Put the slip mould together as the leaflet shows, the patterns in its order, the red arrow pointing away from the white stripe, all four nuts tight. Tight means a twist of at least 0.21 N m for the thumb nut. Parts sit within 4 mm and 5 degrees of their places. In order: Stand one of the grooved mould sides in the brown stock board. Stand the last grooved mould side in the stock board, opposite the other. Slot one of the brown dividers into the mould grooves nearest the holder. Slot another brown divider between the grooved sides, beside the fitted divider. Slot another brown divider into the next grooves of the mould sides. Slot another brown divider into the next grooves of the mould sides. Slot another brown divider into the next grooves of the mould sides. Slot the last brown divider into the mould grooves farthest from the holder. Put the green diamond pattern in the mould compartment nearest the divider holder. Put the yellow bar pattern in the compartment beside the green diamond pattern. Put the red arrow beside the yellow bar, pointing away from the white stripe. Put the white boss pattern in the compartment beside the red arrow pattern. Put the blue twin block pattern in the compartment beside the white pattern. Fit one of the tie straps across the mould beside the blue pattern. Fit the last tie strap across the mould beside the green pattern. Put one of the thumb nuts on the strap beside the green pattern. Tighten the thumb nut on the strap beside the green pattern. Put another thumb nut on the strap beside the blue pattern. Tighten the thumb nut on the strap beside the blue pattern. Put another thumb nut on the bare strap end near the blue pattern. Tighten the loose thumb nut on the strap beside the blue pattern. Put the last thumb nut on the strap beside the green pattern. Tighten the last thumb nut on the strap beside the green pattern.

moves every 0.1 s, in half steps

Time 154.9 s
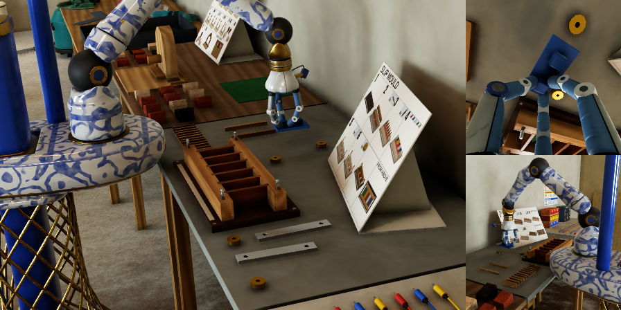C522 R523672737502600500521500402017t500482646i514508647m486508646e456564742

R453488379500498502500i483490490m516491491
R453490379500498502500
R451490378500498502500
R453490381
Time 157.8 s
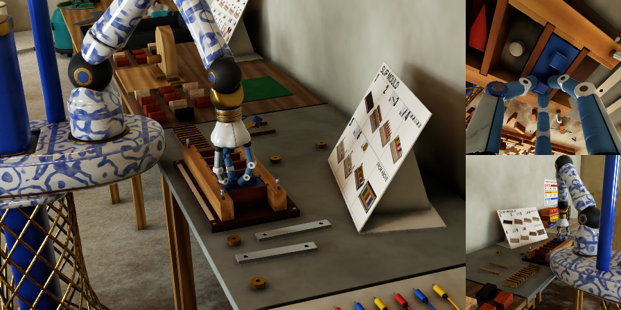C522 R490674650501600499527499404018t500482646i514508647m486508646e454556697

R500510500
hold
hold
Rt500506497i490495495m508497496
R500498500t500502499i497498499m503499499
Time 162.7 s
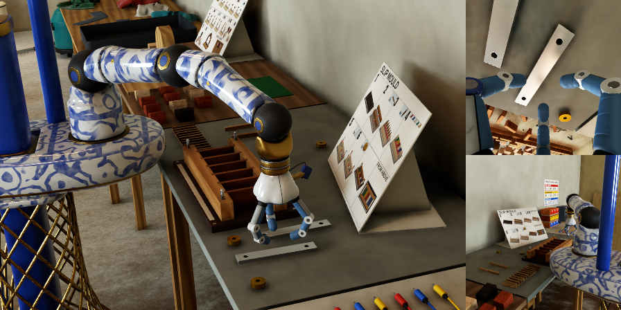C522 R512683592500600500522500403052t500465636i529517635m471517635e463606655

R498520500t500501499i500500499m500500499
R498536502t500500499i501500500m499500500
R498542502t500500498m498501501
R498538500
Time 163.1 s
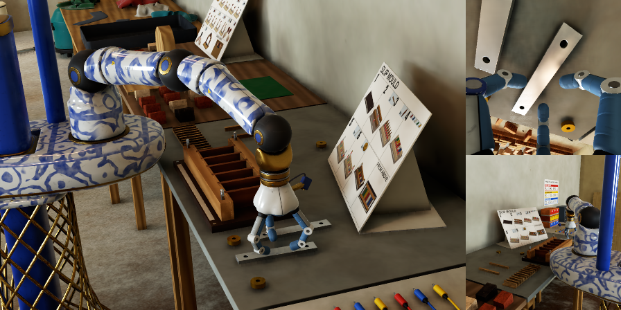C522 R511690592500600500522500403051t500466635i529517634m471517634e463609655

R498532500
R500526500500500498500
R500516500
hold
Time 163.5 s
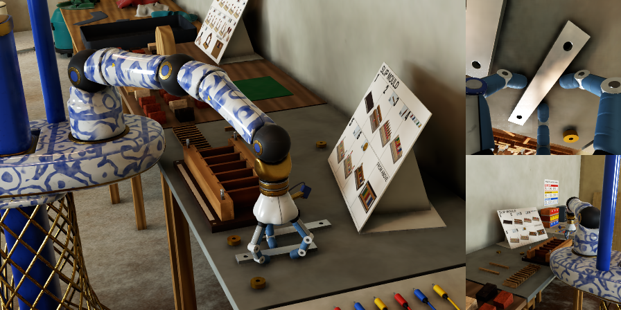C522 R511694592501600500522500403051t500467634i529516634m471516634e463611655

hold
R500506500t500506499i495497499m505497499
Rt500512499i490495499m510495499
R500508500t500503498i495498498m505498498
R500508502t500505497i490495495m509495495
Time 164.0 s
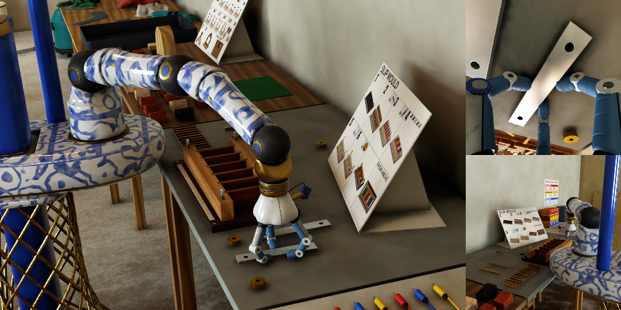C522 R511695592501600500522500403038t500473632i523514632m477514632e463612655

Rt500510494i486491490m514491490
Rt500511495i486490491m514490491
Rt500517493i487488491m513488491
Rt500518492i491488494m509488494
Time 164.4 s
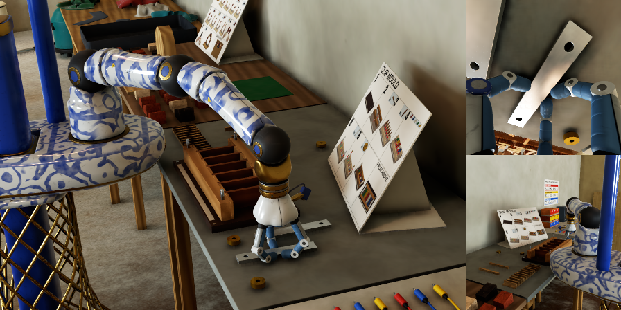C522 R511695592501600500522500403025t500473632i512513628m488513628e463612655

R500504500t500517492i494488495m506488495
Rt500516492i498488496m502488496
R500504500t500513493i502489498m498489498
R500494500t500512495i505490500m496490500
R500482500t500511495i507491501m493491501
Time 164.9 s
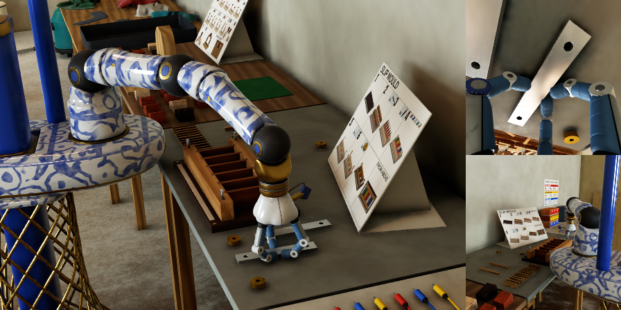C522 R511694592501600500522500403025t500473633i512512630m488512630e463612655

R500466500t500510495i508492501m492492501
R497456506t500509495i506494500m494494500
R491446529500498500500t500512494i494493494m506493494
R484440560t500517490i486489488m514489488e516390563
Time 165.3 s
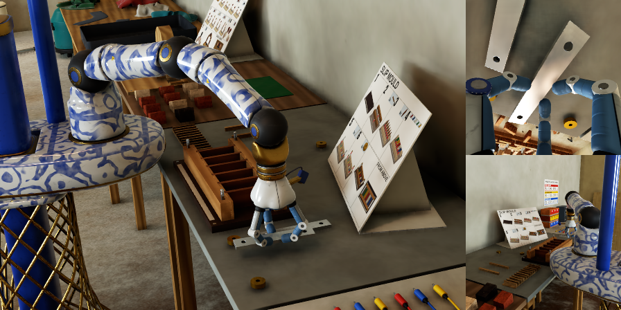C522 R510685596501600500523500403029t500473633i516513631m484513631e464602658

R477438587500498500500t500516491i487490489m513490489e513378583
R473438601500496500500t500514493i493491494m507491494
R470440605t500512495i502493500m498493500
R470442605502496502500t500510496i505494502m495494502
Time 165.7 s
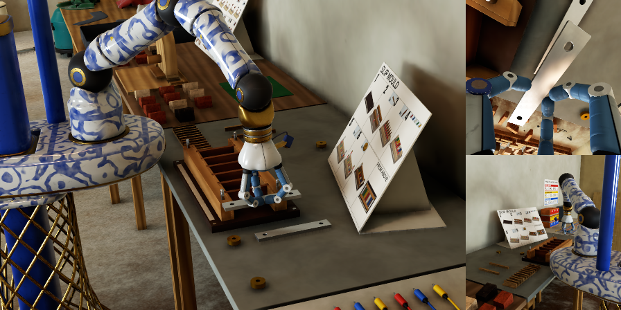C522 R505672616502600499525499403023t500473633i509513628m491513628e464577676

R474448597504496503500t500509496i507494502m493494502
R478460584t500507497i508495502m492494502
R485488556502498502500t500505497i505497500m495497500
R493514529t500505498i504498500m496498500
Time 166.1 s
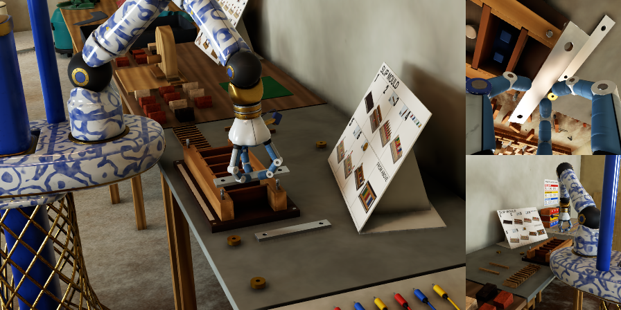C522 R501667631502600500527499404030t500473633i516513631m484513631e459563688

R498518510i502497499m498497499
Rt500506497i499496498m501496498
R498500500502500500500t500509495i495494496m505494496
Rt500510495i493493495m507493495
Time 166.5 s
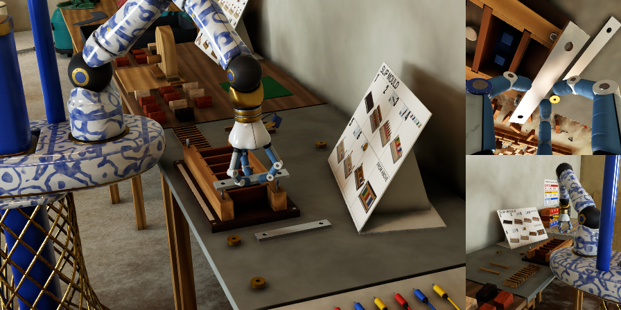C522 R500669632501600501527500404030t500474633i517513631m484513631e459564688

R500500500t500511495i492492495m507492495
R500500502498500500500i494492495
R498502510492500499500i496493496m504493496
R495506515484500497500t500510495i498494497m502494497
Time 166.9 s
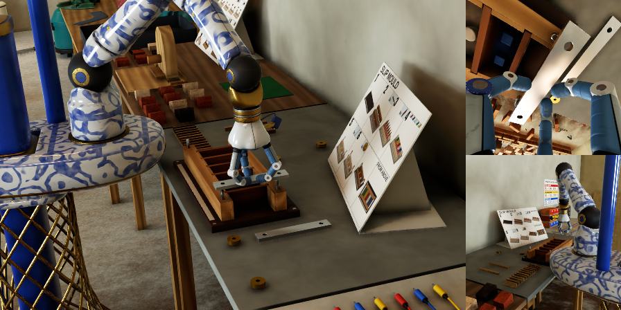C522 R500669633502600497527497404027t500473633i513513630m487513630e459563689

R495512517484500499500t500509495i499494498
R496516513486500500500i500495498m500495498
R499520508t500508496i500495499
R499518504i501495499m499495499
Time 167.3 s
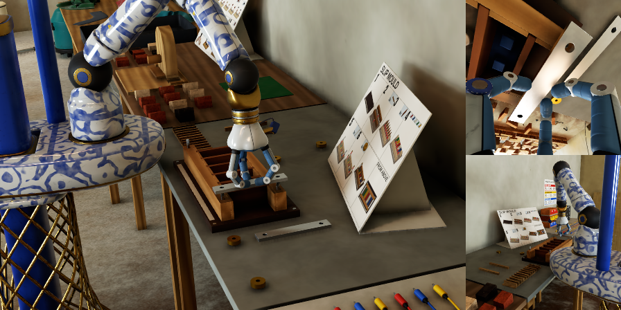C522 R500673635502599489527489404027t500474633i513513629m486513630e459562695

R500512500
hold
hold
hold
R500486500t500507497
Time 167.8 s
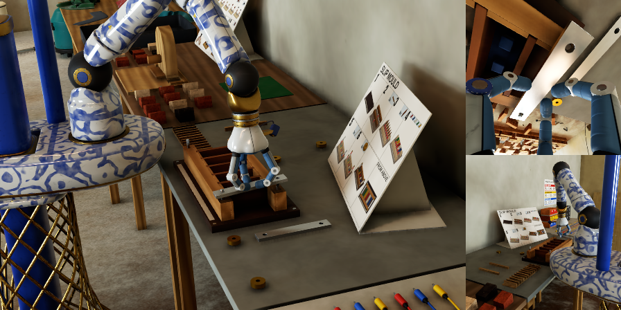C522 R500674635502599489527489404027t500473633i513513630m486513630e460563694

R500472500m499495499
R500462498
R503464494
R504474487
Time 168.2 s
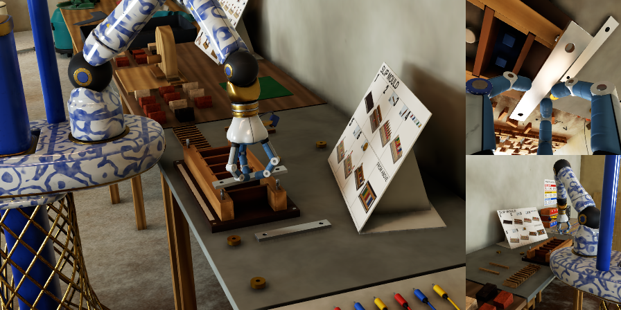C522 R500668635503599489527489404027t500473633i514513630m486513630e458560696

R505488481
R502496486
R501498496
hold
